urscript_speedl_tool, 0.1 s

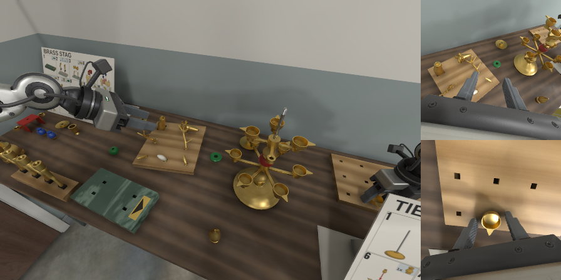R 500 492 243, 0 100 0, 100 0 1, 56. L -169 290 364, 65 64 40, 53 0 -85, 50. Base. Head 8 45. Camera 528, 0 71 71, 100 0 0

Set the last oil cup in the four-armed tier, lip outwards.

speedl(in_tool([0.000, 0.005, 0.001, 0.00, 0.00, 0.00]), a=5) # right
rq_move(218) # right
speedl(in_tool([0.000, 0.000, 0.000, 0.00, 0.00, 0.00]), a=5) # left
rq_move(140) # left
set_base([0.000, 0.000, 0.00])
set_head([0.00, 0.00])
